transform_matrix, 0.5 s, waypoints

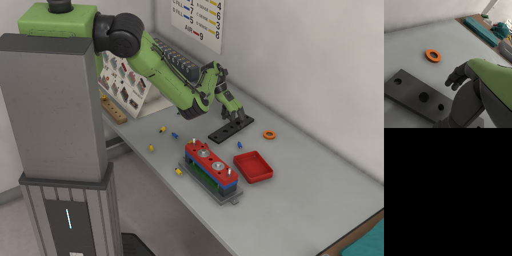R 368 -513 41, 1 -4 -100, -65 -76 3, 71, tips 15 4 124, 24 90 126, 7 90 125, -10 40 66. Base. Camera -1081 -436 1085, 80 5 -60, 8 -100 2
matrix: 0.764 -0.645 0.006 0.368 -0.645 -0.763 -0.042 -0.513 0.031 0.028 -0.999 0.041; gripper: 0.071; thumb: 0.015 0.004 0.124; index: 0.024 0.090 0.126; middle: 0.007 0.090 0.125; ring: -0.010 0.040 0.066
base: 0.000 0.000 0.000

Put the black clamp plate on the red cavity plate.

matrix: 0.762 -0.645 0.052 0.364 -0.644 -0.764 -0.042 -0.513 0.067 -0.002 -0.998 0.014; thumb: 0.015 0.003 0.125; middle: 0.006 0.090 0.125; ring: -0.010 0.041 0.065
base: 0.000 0.000 -0.001
